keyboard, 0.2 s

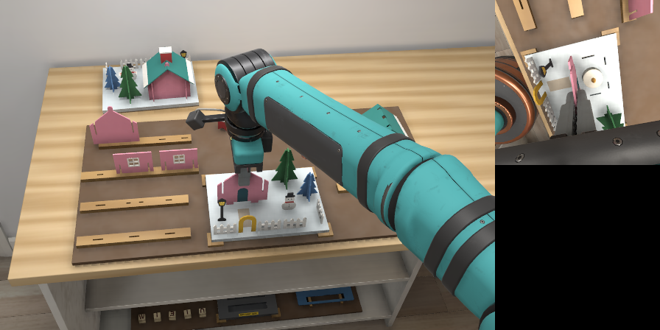R 16 743 662, 0 100 0, -12 0 99, 2. Camera 841, 2 73 68, 100 -3 0

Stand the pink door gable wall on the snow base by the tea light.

> d1 f6 x2
